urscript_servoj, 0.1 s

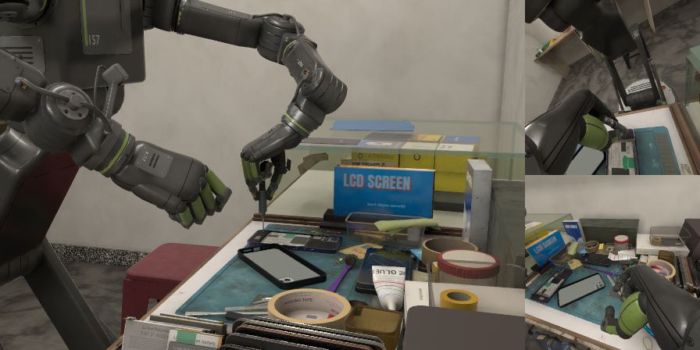R joints 104 86 -144 123 30 -6 93, 370 -243 135, 0 65 -76, 100 0 0, 16, tips 17 25 107, 17 69 108, 6 44 74, -10 40 66, -21 39 59. L joints 76 21 -101 80 -63 83 77, 368 60 86, -5 6 -100, 93 36 -3, 2, tips 17 -34 124, 16 -56 126, 6 -45 62, -10 -44 56, -20 -38 54. Torso joints 450. Base. Camera 690 -953 349, -29 93 -21, 95 30 -1
servoj([1.8232, 1.4946, -2.5179, 2.1554, 0.5291, -0.0977, 1.6156]) # right
rq_move(213) # right
set_thumb([0.017, 0.025, 0.107]) # right
set_index([0.017, 0.069, 0.108]) # right
set_middle([0.006, 0.044, 0.074]) # right
set_ring([-0.010, 0.040, 0.066]) # right
set_little([-0.021, 0.039, 0.059]) # right
servoj([1.3243, 0.3579, -1.7635, 1.3991, -1.0950, 1.4460, 1.3390]) # left
rq_move(251) # left
set_thumb([0.017, -0.034, 0.124]) # left
set_index([0.016, -0.056, 0.126]) # left
set_middle([0.006, -0.045, 0.062]) # left
set_ring([-0.010, -0.044, 0.056]) # left
set_little([-0.020, -0.038, 0.054]) # left
set_torso([0.450])
set_base([0.000, 0.000, 0.0000])

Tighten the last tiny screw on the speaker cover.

servoj([1.8238, 1.4948, -2.5181, 2.1567, 0.5298, -0.0992, 1.6156]) # right
rq_move(212) # right
set_middle([0.006, 0.044, 0.073]) # right
set_little([-0.021, 0.040, 0.059]) # right
servoj([1.3326, 0.2969, -1.7847, 1.3598, -1.1229, 1.5404, 1.1972]) # left
rq_move(255) # left
set_thumb([0.018, -0.052, 0.118]) # left
set_index([0.020, -0.036, 0.118]) # left
set_ring([-0.010, -0.044, 0.055]) # left
set_little([-0.020, -0.038, 0.055]) # left
set_base([0.000, 0.000, -0.0001])
